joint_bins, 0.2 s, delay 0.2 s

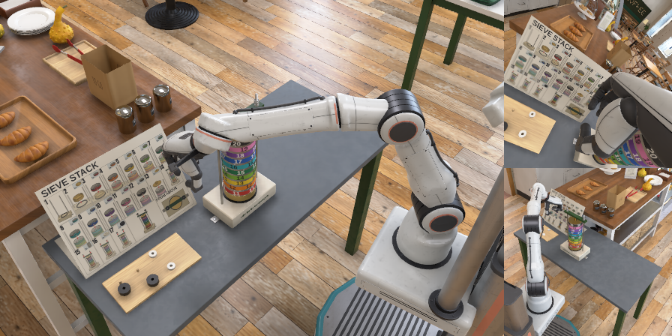R joints -34 22 78 -52 69 44, 677 306 277, 0 1 -100, 95 -30 0, 20, tips 24 37 154, 24 95 156, 9 62 105, -14 57 94, -30 56 85. Torso joints 428. Base. Camera 7 1006 1303, 38 -59 -72, -84 -54 0

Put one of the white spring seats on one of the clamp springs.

122 139 128 122 124 148 32 128 128 129 128 130 129 128 128 128 128 128 129 128 128 129 128 128 128 128
